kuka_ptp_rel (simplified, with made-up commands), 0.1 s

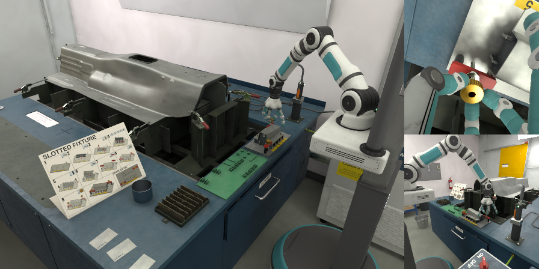R joints 28 49 94 0 35 -88, 566 -266 106, 2 -2 -100, 50 87 0, 22, tips 0 -19 147, 89 -29 145, 12 16 146, -11 16 146, -89 -29 145. Torso joints 744. Base. Camera -166 1357 996, 54 -68 -50, -78 -62 0

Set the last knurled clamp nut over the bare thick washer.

PTP_REL {A1 -0.03, A2 0.45, A3 -0.17, A4 -0.01, A5 -0.28, A6 0.04}
GRIP(7.5)
